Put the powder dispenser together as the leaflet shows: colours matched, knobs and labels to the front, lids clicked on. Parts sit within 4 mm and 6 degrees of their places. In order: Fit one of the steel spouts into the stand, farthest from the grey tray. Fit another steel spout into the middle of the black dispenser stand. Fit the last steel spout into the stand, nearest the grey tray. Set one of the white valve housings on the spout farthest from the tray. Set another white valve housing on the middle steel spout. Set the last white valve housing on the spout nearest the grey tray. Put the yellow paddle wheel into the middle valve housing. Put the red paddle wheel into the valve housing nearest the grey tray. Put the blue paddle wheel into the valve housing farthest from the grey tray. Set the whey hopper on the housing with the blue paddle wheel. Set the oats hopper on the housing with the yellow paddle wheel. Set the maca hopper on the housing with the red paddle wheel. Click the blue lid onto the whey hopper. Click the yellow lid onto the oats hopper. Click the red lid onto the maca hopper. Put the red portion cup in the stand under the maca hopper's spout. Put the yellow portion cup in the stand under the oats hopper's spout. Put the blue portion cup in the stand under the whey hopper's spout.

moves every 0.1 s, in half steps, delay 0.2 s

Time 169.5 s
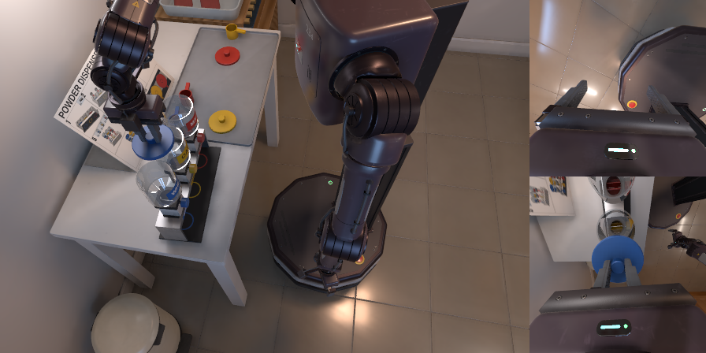C560 R421679373501600501599499487025e453592440 L532839338500600500478500598110e530695322

R493530464
R497524486499502502500
R501512498
R502504504
hold
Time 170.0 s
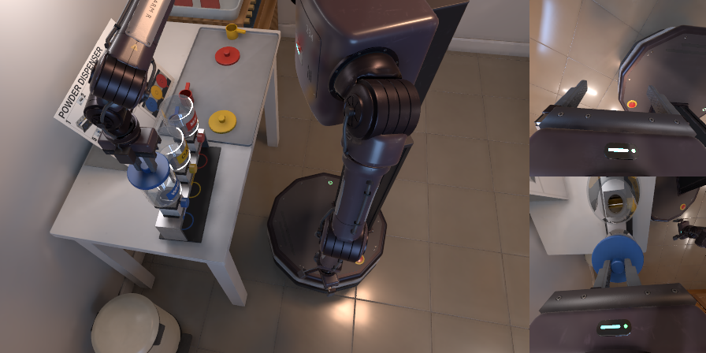C560 R419686363500600500599500486025e454598429 L532839338500600500478500598110e530695322

hold
hold
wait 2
R503498507
R504498508
R503498507
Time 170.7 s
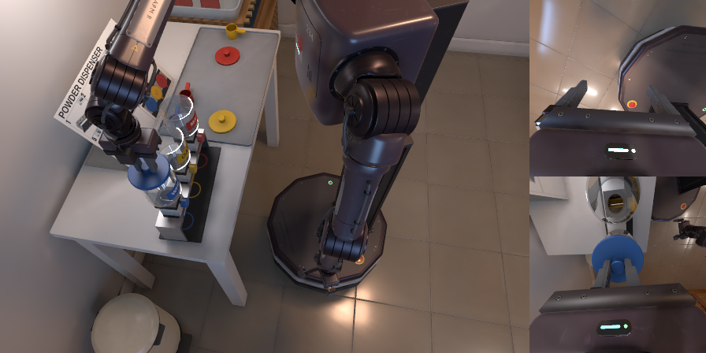C560 R419686364500600500599500486025e454598429 L532839338500600500478500598110e530695322

hold
hold
R503500502
R503506502
R506510502
R506516502499498502500
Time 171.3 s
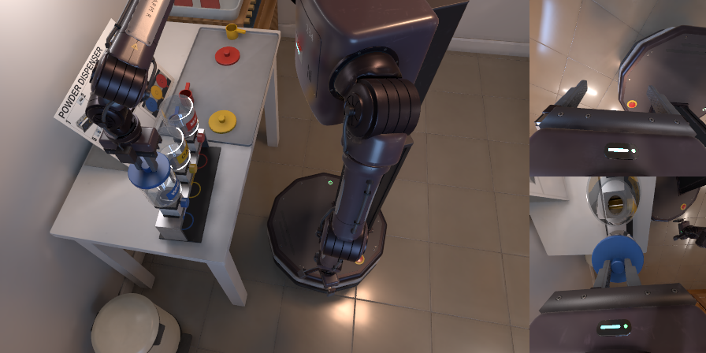C560 R420686364500600500599500486025e454599430 L532839338500600500478500598110e530695322

R506518502
R506518502
R503518502
R502514504
R502512504
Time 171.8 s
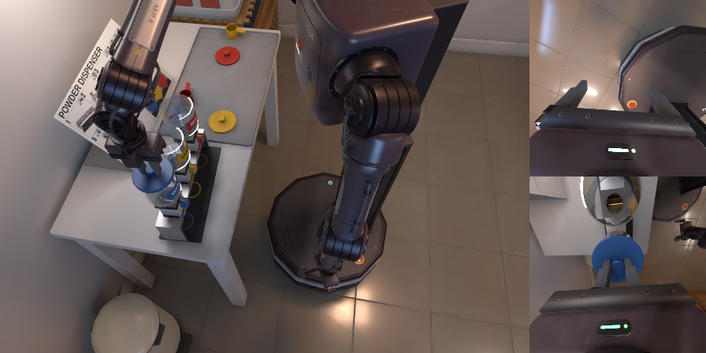C560 R421691364500600500599500487025e452601430 L532839338500600500478500598110e530695322

R502512504
R502514504
R502518504
R502520504
R502520504
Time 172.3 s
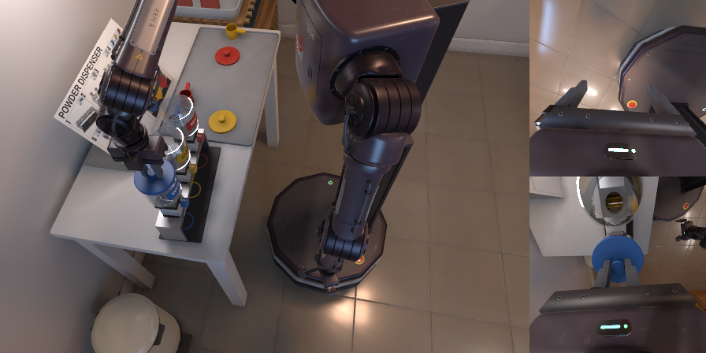C560 R421693364499600500599501487025e452602430 L532839338500600500478500598110e530695323

hold
R502510504
R502500504
R502498504
hold
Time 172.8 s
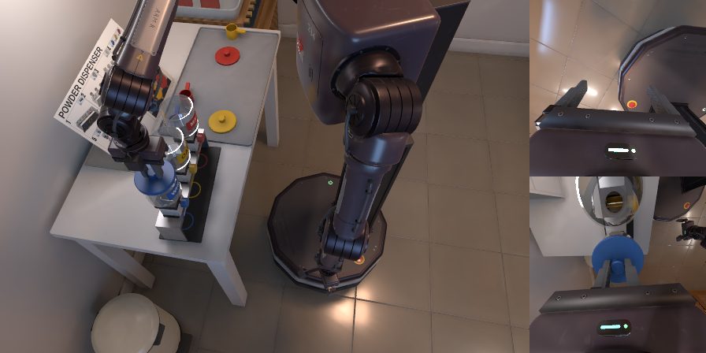C560 R420694364499600500599501487025e452602430 L532839338500600500478500598110e529695322

hold
R505498503500500500518
hold
R502498504
hold
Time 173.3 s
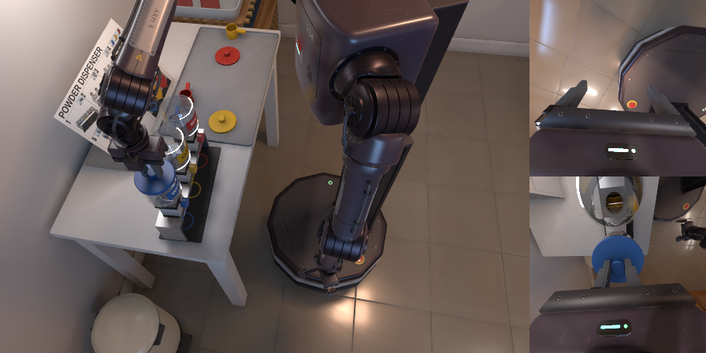C560 R421694364500600500599500487025e452602430 L532839338500600500478500598110e530695322

hold
hold
hold
R502490501
R502478504
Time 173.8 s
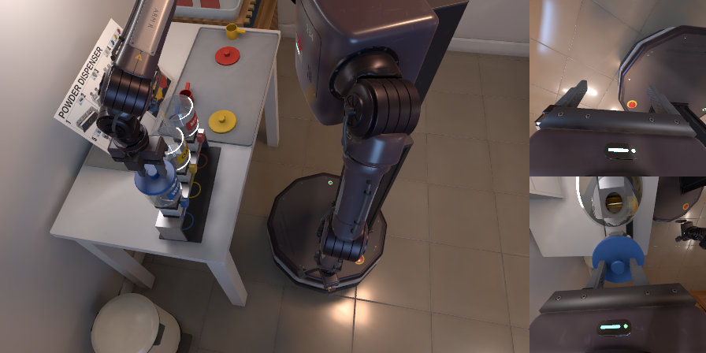C560 R421693364500600500599500487043e452602430 L532839338500600500478500598110e530695322

R506464519
R511456537e500466536
R518460566e493460563
R527470589
R529480602
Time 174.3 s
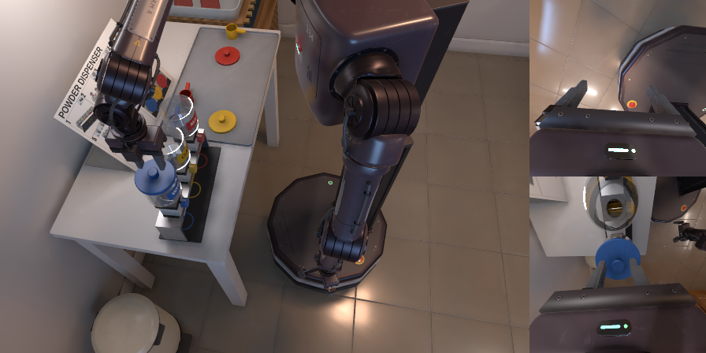C560 R422685369499600500599501487043e451595440 L532839338500600500478500598110e529695322

R530490605
R531498606
R531500606e508492598
R531506604e515494595
R531512604e518504595
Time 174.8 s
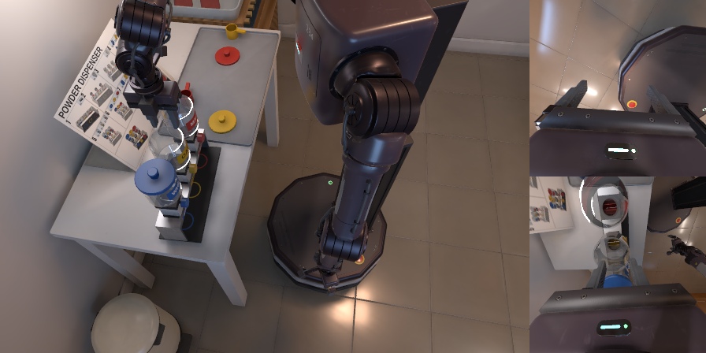C560 R430682397499600500599501487043e450590470 L532839338500600500478500598110e530695322

R530518605501502498500e520512594
R530522605e527518591
R529526602e533522590
R529530600e538528587
R529540595
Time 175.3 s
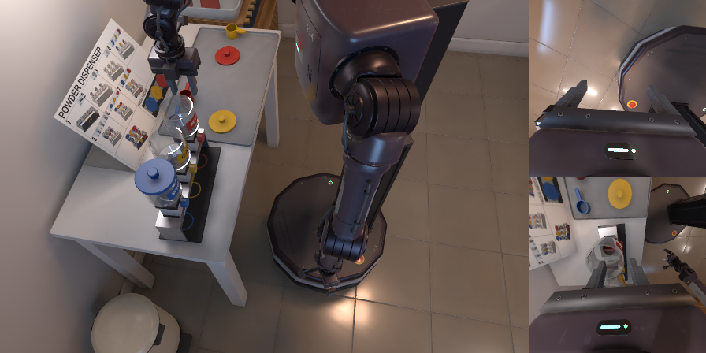C560 R438687426500600500599500486043e458594497 L532839338500600500478500598110e529695322

R527552589
R522570574
R519584557
R514594543e505568528
R510600531e500580522
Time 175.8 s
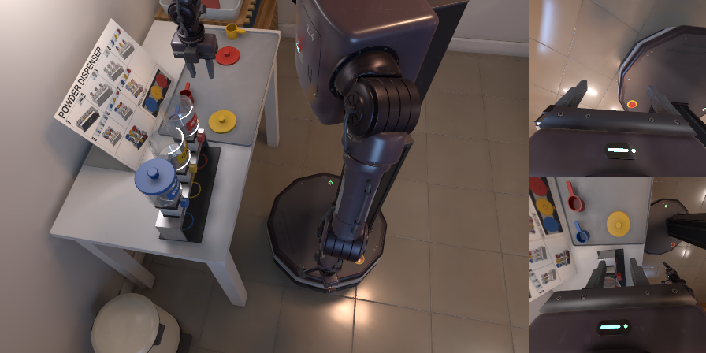C560 R444702450500600499599500486043e467607516 L532839338500600500478500598110e529695322

R509602523e497578512
R506602516e494574505
R505602511500502500500e489560495
R504598508
R503582502
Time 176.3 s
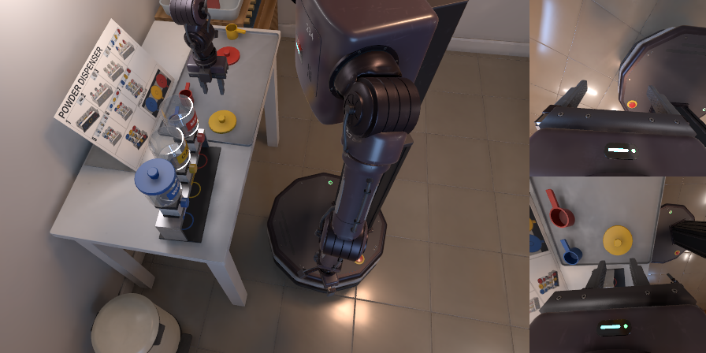C560 R446731457501600500599499486043e465627518 L532839338500600500478500598110e529695322

R503564499e491536489
R503544499e497532493
R502524501
R501508498
R501502498
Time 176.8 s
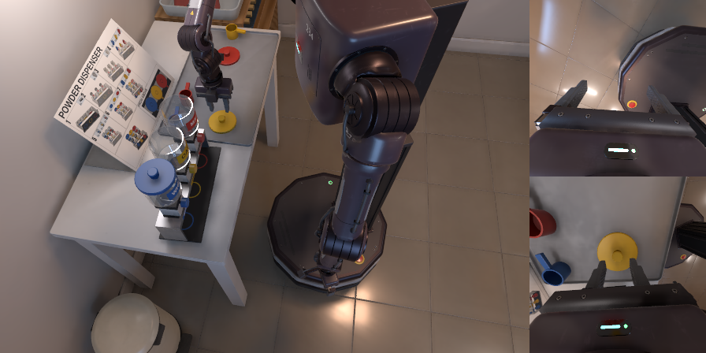C560 R447750458501600500599499486043e463636515 L532839338500600500478500598110e529695322

hold
hold
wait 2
R502498497
hold
hold
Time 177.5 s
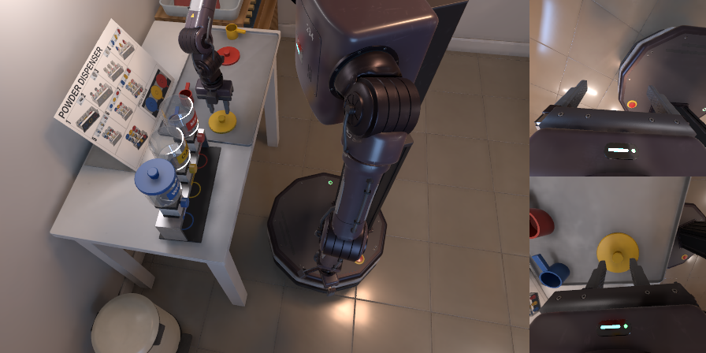C560 R447751458501600500599499486043e463636515 L532839338500600500478500598110e529695322

hold
R503508499
R503520499
R501534498501500503500
R501544498
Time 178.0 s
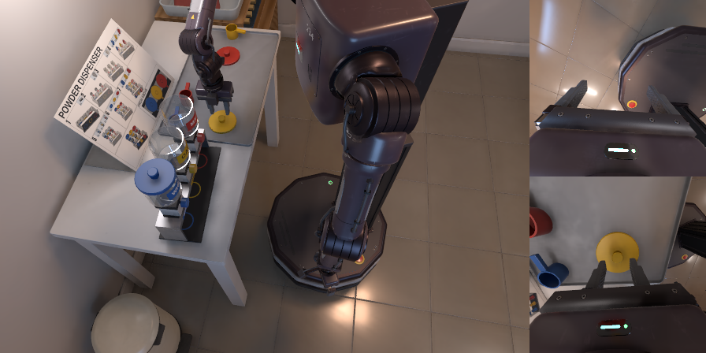C560 R447753458501600500599499486043e462637514 L532839338500600500478500598110e529695322

R503538499
R503524499
R500510500
hold
R501498498
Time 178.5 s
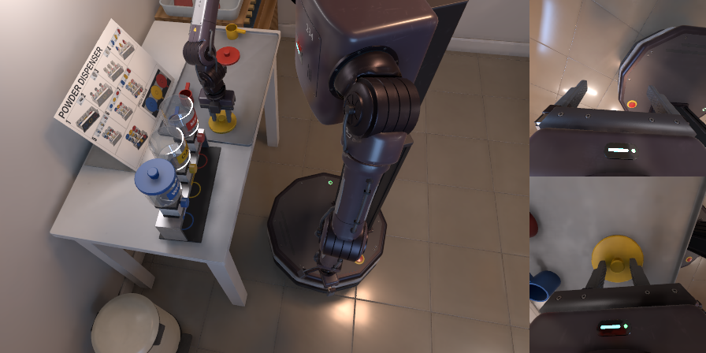C560 R447762458500600500599500486043e460641511 L532839338500600500478500598110e529695322

R503498499500502500460
R503498499500500500460
R503498499500500500460
hold
R500500500500500500464
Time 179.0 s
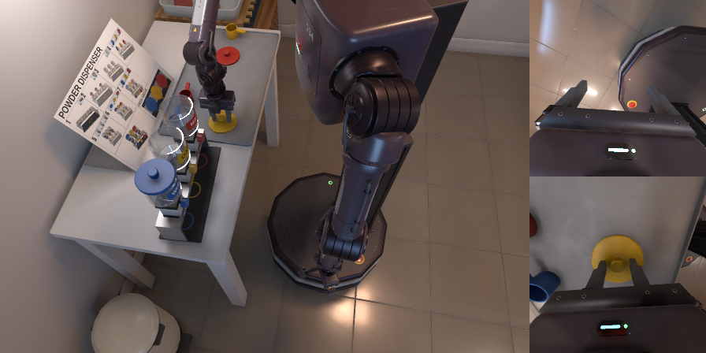C560 R447762457500600500599500485036e460641511 L532839338500600500478500598110e529695322

hold
R502498501
R503490499
R503478499
R503458499
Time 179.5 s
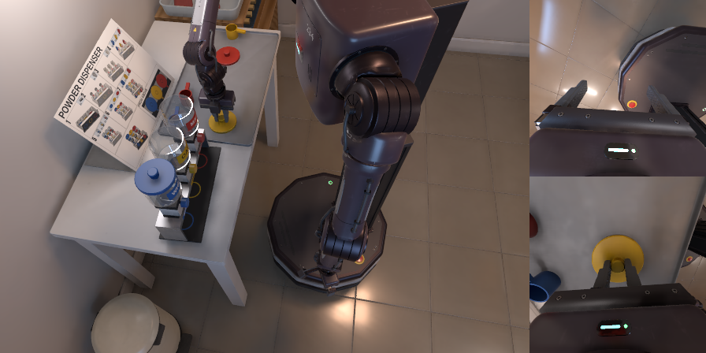C560 R447761457500600500599500485025e461641511 L532839338500600500478500598110e529695322

R501438498e508466517
R501418498
R501404498
R501396496
R500392493
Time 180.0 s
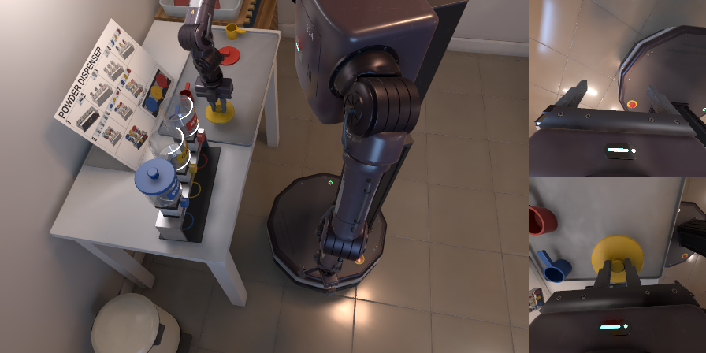C560 R447742457499600500599501485025e465633517 L532839338500600500478500598110e530695322

R500392490
R498392489e507460505
R497392483501498498500e496450495
R496394478e490440486
R493396468e484428474
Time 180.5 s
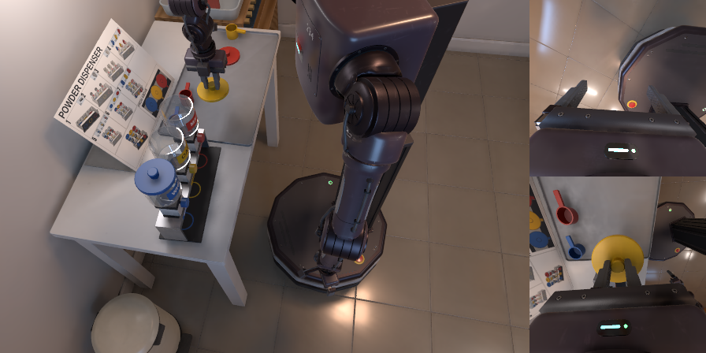C560 R446712454499600500599501486025e468622520 L532839338500600500478500598110e529695322

R488400458e480416462
R483416440e474408443
R477430424e469412425
R472442413e468420412
R470452406e469438411
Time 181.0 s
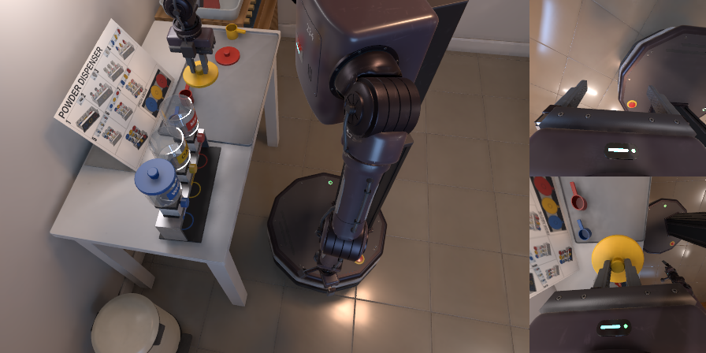C560 R441687440500600500599500486025e463599508 L532839338500600500478500598110e529695322

R469462404499498502500e469460408
R470470402e469476408
R469478401e469486404
R469488401e474492400
R469500404e479502400
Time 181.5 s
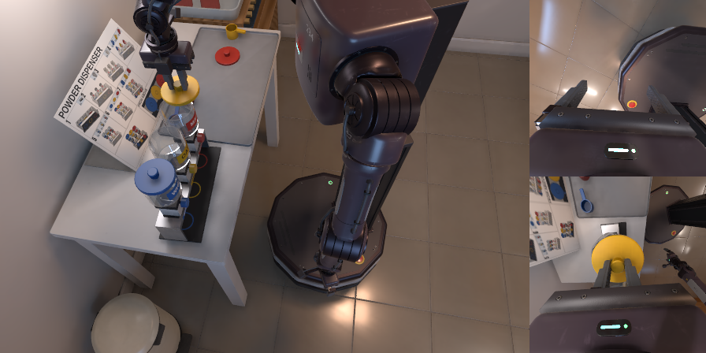C560 R432678413500600501599500487025e454588481 L532839338500600500478500598110e529695322

R470512409e482512405
R477526431e486520425
R486536457e487524448
R494534481
R499524497
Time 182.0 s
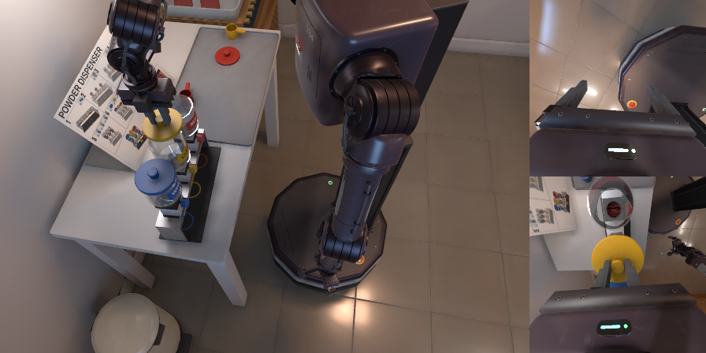C560 R425683391500600501599500487025e449591458 L532839337500600500478500598110e529695322

hold
R502502504
hold
hold
hold
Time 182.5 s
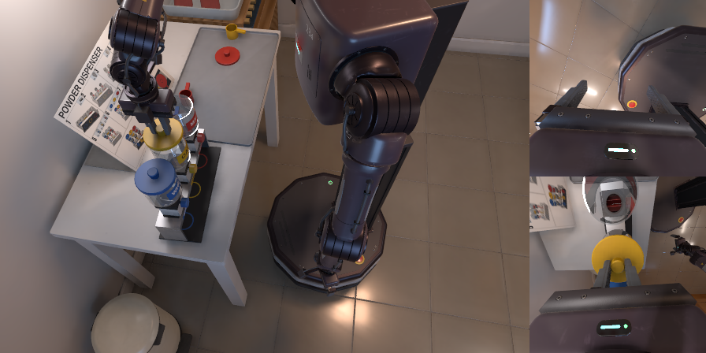C560 R424686390499600500599501487025e448593457 L532839338500600500478500598110e529695322

hold
R502498504
R501498506
hold
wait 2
R502506504
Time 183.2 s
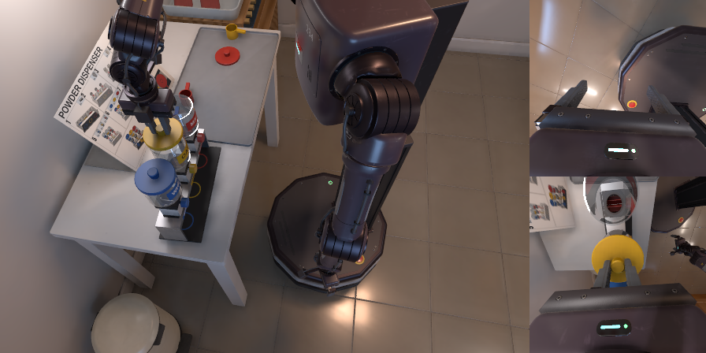C560 R424686390499600500599501487025e448593458 L532839338500600500478500598110e529695322

R501512503501498498500
R501516503
R502518501
R502520501502500501500
R502518504
R502514504
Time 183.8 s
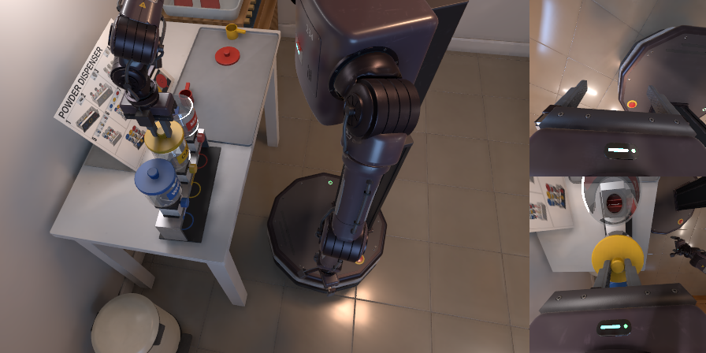C560 R424690390500600501599500488025e447596456 L532839338500600500478500598110e529695322

R501510503
R501510503
R503514502
R503518502
R502522504
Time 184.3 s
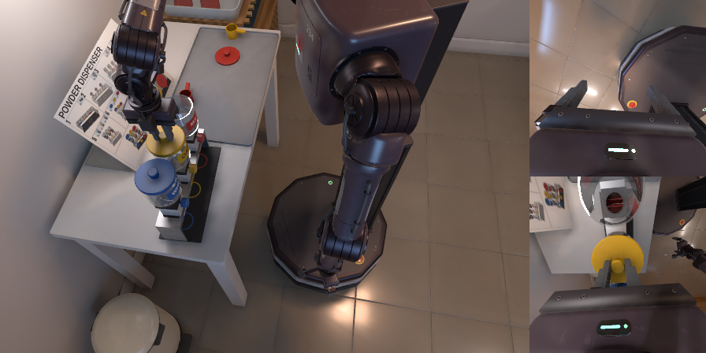C560 R424693390500600502599501488025e447597455 L532839338500600500478500598110e529695322

hold
R502516504
R502506504
R502496504
hold
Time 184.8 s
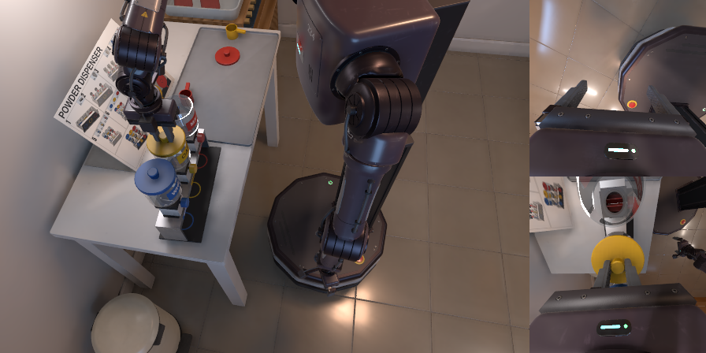C560 R424694390500600502599501488025e446598455 L532839338500600500478500598110e529695322

R503494502
hold
R503496502
hold
R501498503500500500518
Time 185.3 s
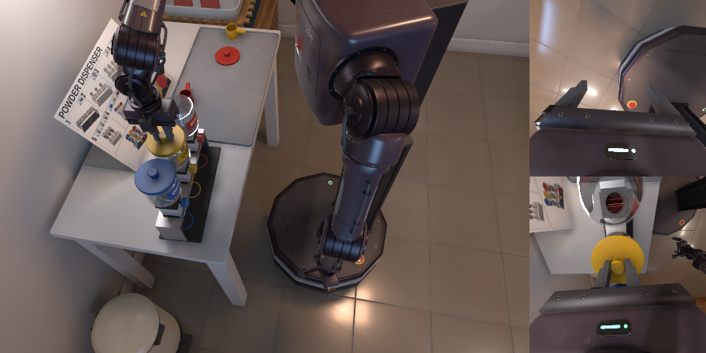C560 R424694390500600502599500488025e447597456 L532839338500600500478500598110e529695322

hold
hold
R503498502
hold
hold
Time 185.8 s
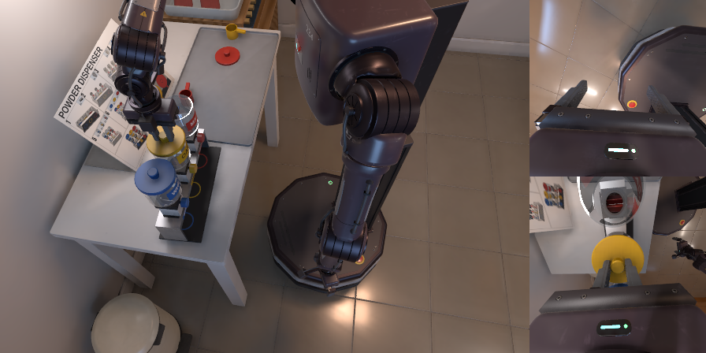C560 R424694390500600502599500488041e447597456 L532839338500600500478500598110e529695322

R501498503
R501492503
R502480504
R504464512e509478511
R506454526e513470523
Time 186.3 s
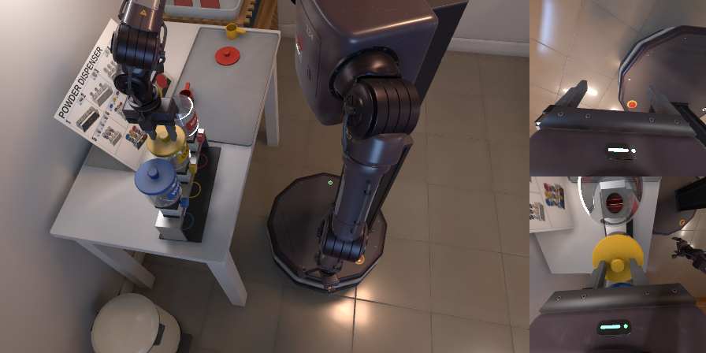C560 R424692390500600502599500488043e447596456 L532839338500600500478500598110e529695322

R510458553e511474551
R513468580e511482576
R515484598498502499500e515490591
R518498605e519498593
R519506603e521504590
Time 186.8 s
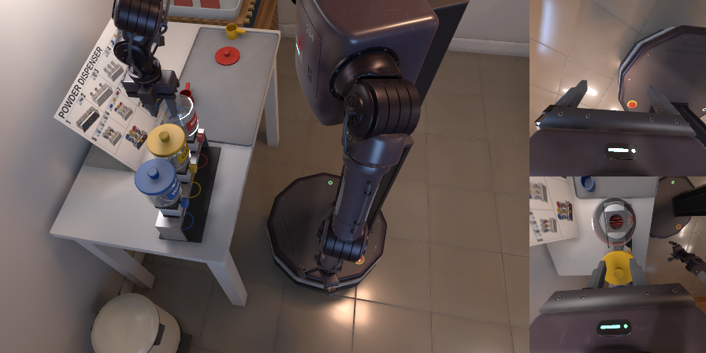C560 R427682407500600501599500487043e451590473 L532839338500600500478500598110e529695322

R517512602e525510587
R519518600e529518585
R519522600e534522584
R517524599e538526579
R517526599e542532577
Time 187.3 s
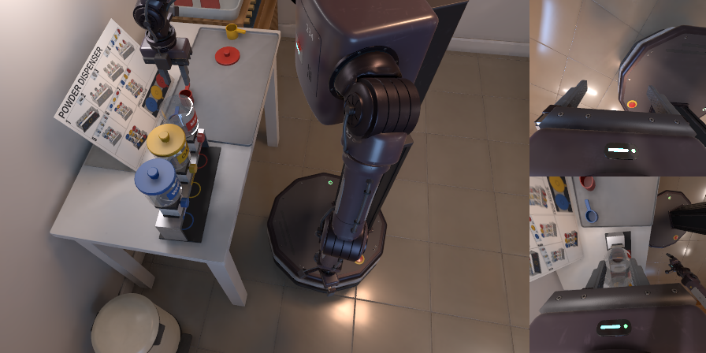C560 R431687435500600501599500487043e459593499 L532839338500600500478500598110e529695322

R518530597e546538575
R516534596500502500500e551544571
R516538593
R517540592
R518544590e561576556
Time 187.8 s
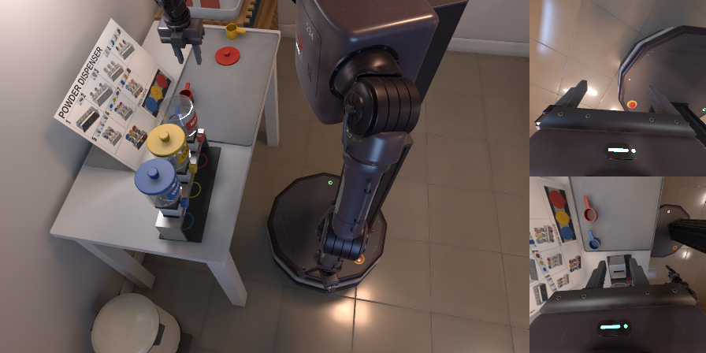C560 R435696462500600500599500486043e474606521 L532839338500600500478500598110e530695322

R517546589e564586549
R515550588e565578540
R516552586
R515554583
R514558582e556526514 Le502500501
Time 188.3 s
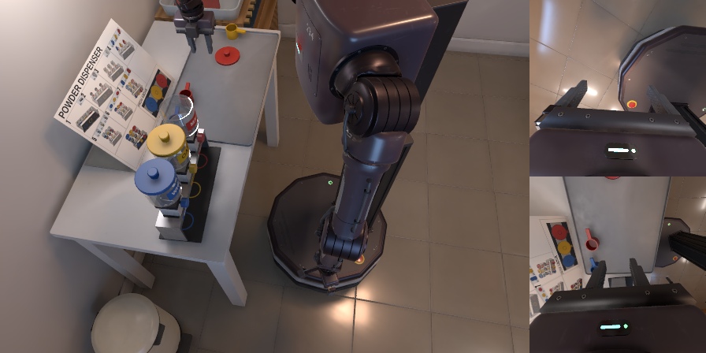C560 R439710487500600500599500486043e493627534 L532839338500600500478500598110e529695322

R515560581e547506513
R517564585502502501500e538496509
R513562580
R513562577
R514562578
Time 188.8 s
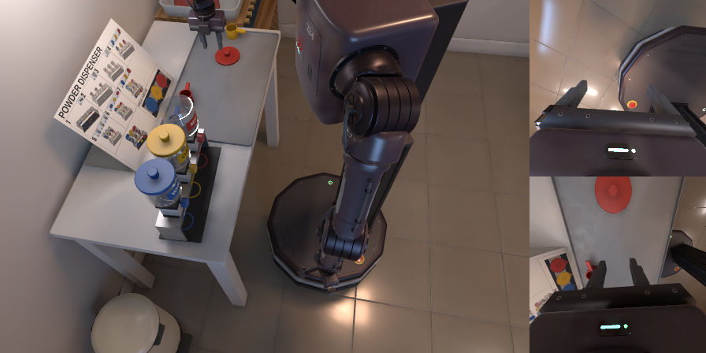C560 R443727510500600500599500486043e505630536 L532839338500600500478500598110e530695322

R516562576
R515560573
R513556570
R511546558
R510536546500502500500
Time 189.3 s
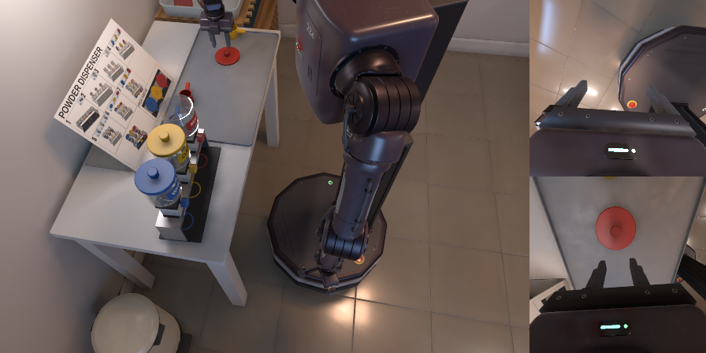C560 R447745532500600500599500486043e505630536 L532839338500600500478500598110e530695322

R508522530
R505512518
R503504507
hold
R503498499
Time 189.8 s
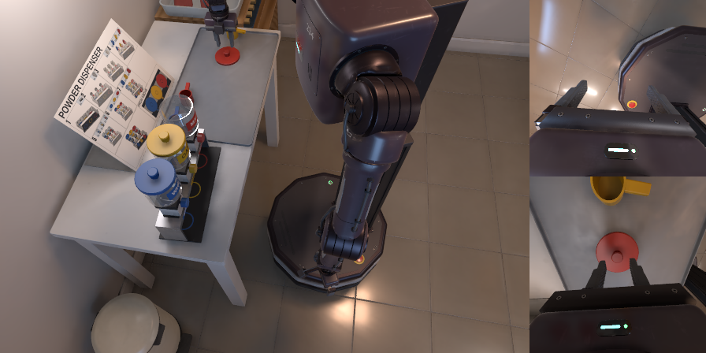C560 R448752540501600500599499485043e501630536 L532839338500600500478500598110e530695322

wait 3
R502496497
R502496494
hold
R502498497
hold
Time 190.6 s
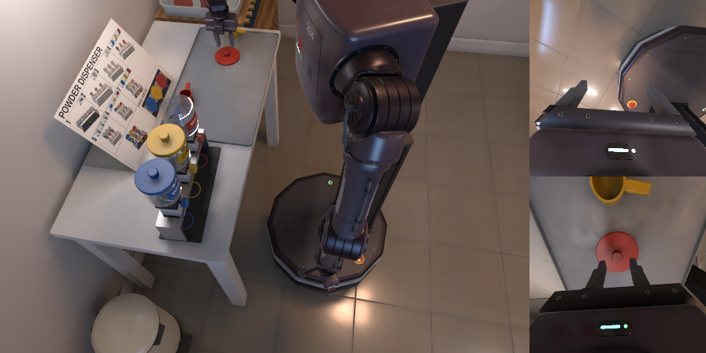C560 R448751539500600500599500485043e501630536 L532839338500600500478500598110e530695322

hold
R503506499
R502518501499498502500
R500532500
R500542500
R500536500
